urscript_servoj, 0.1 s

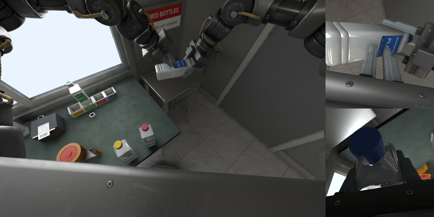R joints 107 22 -98 87 -63 25 57, 584 -67 1081, 1 45 -89, -96 -25 -13, 53. L joints 115 23 -103 106 -42 7 13, 558 -5 1139, 26 -59 -76, 11 -77 63, 12. Torso joints 742. Base. Camera 122 5 1426, 56 4 -83, 6 -100 0
servoj([1.8652, 0.3915, -1.7118, 1.5150, -1.0982, 0.4382, 0.9865]) # right
rq_move(131) # right
servoj([2.0151, 0.4094, -1.8000, 1.8429, -0.7321, 0.1283, 0.2250]) # left
rq_move(228) # left
set_torso([0.742])
set_base([0.000, 0.000, 0.0000])

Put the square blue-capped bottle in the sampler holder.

servoj([1.8628, 0.4020, -1.7049, 1.5178, -1.0919, 0.4468, 0.9842]) # right
rq_move(154) # right
servoj([2.0155, 0.4088, -1.8010, 1.8449, -0.7343, 0.1270, 0.2260]) # left
rq_move(226) # left
